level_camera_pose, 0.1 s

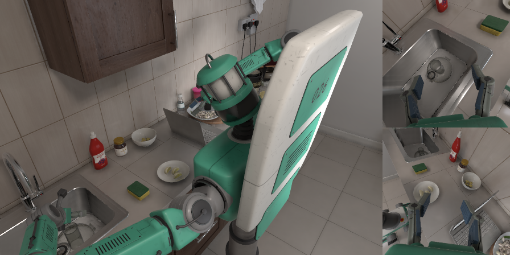R -17 665 1203, -73 68 -12, -16 0 99, 65. L -498 831 699, -10 73 67, 99 0 14, 95. Base. Camera 1875, -2 54 84, 100 4 0
R496666551427568488484500599065 L375708425490573567599500514095 B500500500

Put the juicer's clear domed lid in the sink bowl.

L376707424491574567599500514095
